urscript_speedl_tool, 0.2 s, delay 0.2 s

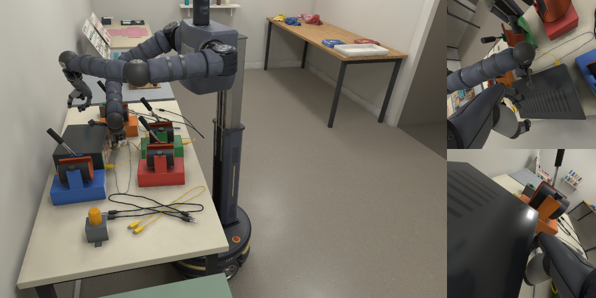R -506 868 1419, -11 99 -1, -17 0 98, 12, tips 10 35 123, 24 61 125, 6 62 125, -10 43 56, -22 42 51. L -609 611 1313, -58 82 0, -67 -47 -57, 28, tips 15 -25 124, 24 -69 126, 6 -68 125, -10 -40 66, -22 -39 60. Base. Camera 1711, 2 52 85, 100 -4 0

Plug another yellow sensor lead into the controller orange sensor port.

speedl(in_tool([0.015, -0.004, 0.001, 0.00, 0.00, 0.00]), a=5) # right
rq_move(254) # right
set_thumb([0.000, 0.000, 0.000]) # right
set_index([0.000, 0.000, 0.000]) # right
set_middle([0.000, 0.000, 0.000]) # right
set_ring([0.000, 0.000, 0.000]) # right
set_little([0.000, 0.000, 0.000]) # right
speedl(in_tool([0.000, 0.000, 0.000, 0.00, 0.00, 0.00]), a=5) # left
rq_move(181) # left
set_thumb([0.000, 0.000, 0.000]) # left
set_index([0.000, 0.000, 0.000]) # left
set_middle([0.000, 0.000, 0.000]) # left
set_ring([0.000, 0.000, 0.000]) # left
set_little([0.000, 0.000, 0.000]) # left
set_base([0.000, 0.000, 0.00])
